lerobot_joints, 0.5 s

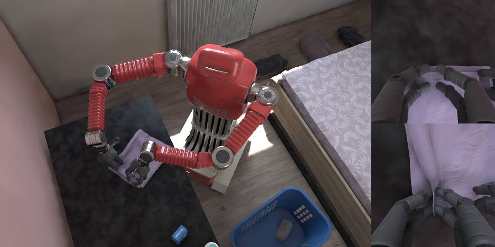R joints 90 58 -83 89 99 -75 -51, 591 -314 759, 6 32 -95, 18 93 33, 0, tips 19 -5 148, 18 10 149, -18 8 148, -18 -7 148. L joints 90 -7 -85 68 -122 73 -21, 619 -195 767, 40 -23 -89, -19 -97 17, 10, tips 19 13 147, 18 -13 146, -18 -12 146, -18 13 147. Torso joints 269. Camera 992 244 2355, -43 -19 -88, -43 90 2
{"right_j1.pos": 90.3, "right_j2.pos": 58.4, "right_j3.pos": -82.8, "right_j4.pos": 89.0, "right_j5.pos": 98.9, "right_j6.pos": -75.4, "right_j7.pos": -51.0, "right_grip.pos": 0, "right_thumb_x.pos": 18.7, "right_thumb_y.pos": -4.9, "right_thumb_z.pos": 147.8, "right_index_x.pos": 18.4, "right_index_y.pos": 9.7, "right_index_z.pos": 149.0, "right_middle_x.pos": -18.4, "right_middle_y.pos": 7.8, "right_middle_z.pos": 148.1, "right_ring_x.pos": -18.4, "right_ring_y.pos": -7.1, "right_ring_z.pos": 147.9, "left_j1.pos": 90.3, "left_j2.pos": -7.5, "left_j3.pos": -84.7, "left_j4.pos": 68.0, "left_j5.pos": -122.0, "left_j6.pos": 73.1, "left_j7.pos": -21.3, "left_grip.pos": 8, "left_thumb_x.pos": 18.6, "left_thumb_y.pos": 13.1, "left_thumb_z.pos": 146.9, "left_index_x.pos": 18.4, "left_index_y.pos": -12.9, "left_index_z.pos": 146.5, "left_middle_x.pos": -18.4, "left_middle_y.pos": -11.9, "left_middle_z.pos": 146.2, "left_ring_x.pos": -18.4, "left_ring_y.pos": 12.9, "left_ring_z.pos": 146.6, "t1.pos": 268.7}

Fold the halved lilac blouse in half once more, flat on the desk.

{"right_j1.pos": 92.3, "right_j2.pos": 59.1, "right_j3.pos": -84.2, "right_j4.pos": 89.0, "right_j5.pos": 100.2, "right_j6.pos": -76.0, "right_j7.pos": -51.5, "right_grip.pos": 31, "right_thumb_x.pos": 18.7, "right_thumb_y.pos": -26.9, "right_thumb_z.pos": 146.2, "right_index_x.pos": 18.4, "right_index_y.pos": 26.5, "right_index_z.pos": 146.2, "right_middle_x.pos": -18.4, "right_middle_y.pos": 27.6, "right_middle_z.pos": 146.1, "right_ring_x.pos": -18.4, "right_ring_y.pos": -26.7, "right_ring_z.pos": 146.1, "left_j1.pos": 90.3, "left_j2.pos": -7.3, "left_j3.pos": -84.8, "left_j4.pos": 68.2, "left_j5.pos": -122.1, "left_j6.pos": 73.1, "left_j7.pos": -21.2, "left_grip.pos": 8, "left_thumb_x.pos": 18.6, "left_thumb_y.pos": 13.3, "left_thumb_z.pos": 146.9, "left_index_x.pos": 18.4, "left_index_y.pos": -13.2, "left_index_z.pos": 146.6, "left_middle_x.pos": -18.4, "left_middle_y.pos": -17.5, "left_middle_z.pos": 148.3, "left_ring_x.pos": -18.4, "left_ring_y.pos": 13.2, "left_ring_z.pos": 146.9, "t1.pos": 268.7}
